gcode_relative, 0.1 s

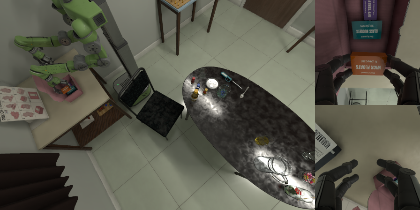R 528 -275 158, 0 14 -99, -76 64 9, 39, tips 18 -27 146, 18 28 147, -18 28 146, -18 -28 147. L 530 68 127, 0 13 -99, -100 0 0, 69, tips 19 45 147, 18 -40 147, -18 -41 147, -18 44 147. Base. Camera 97 1104 1092, -12 -34 -93, -78 61 -13

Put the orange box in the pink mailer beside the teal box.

T1 G91 G1 X-1.5 Y0.5 Z1.2 A1.4 B0.0 C-4.7 S39.2
T2 G91 G1 X-0.2 Y-1.1 Z-18.4 A0.0 B0.0 C0.0 S54.9
